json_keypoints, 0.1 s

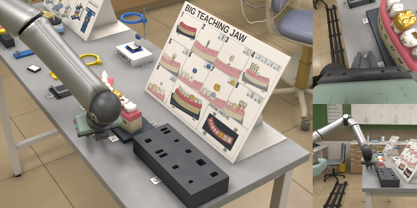R 540 47 20, 13 63 -76, 98 -20 0, 22. Camera 112 -910 809, 46 69 -56, 83 -55 0
{"arm": {"points": [523.7, -29.0, 111.6, 518.8, 51.2, 20.0, 560.3, 42.5, 20.0]}}

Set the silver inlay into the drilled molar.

{"arm": {"points": [528.5, -14.1, 121.0, 519.9, 52.8, 19.5, 561.5, 44.6, 19.5]}}
